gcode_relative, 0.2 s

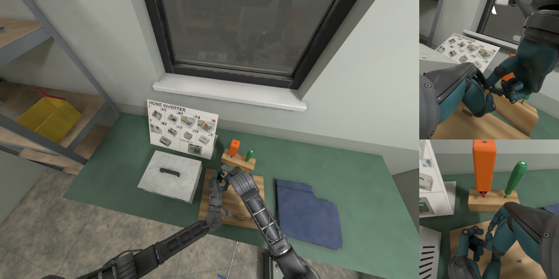R 452 -32 99, -8 46 -88, 78 -52 -34, 0, tips 18 35 106, 19 54 108, 7 45 63, -10 43 55. L 457 -28 94, 78 -49 -40, -62 -70 -36, 5, tips 18 -32 106, 18 -62 108, 6 -43 74, -10 -40 66. Base. Head 11 59. Camera 227 13 827, 51 10 -86, 20 -98 0

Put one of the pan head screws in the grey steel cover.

T2 G91 G1 X-6.5 Y4.0 Z2.8 A0.0 B0.0 C0.0 S5.7
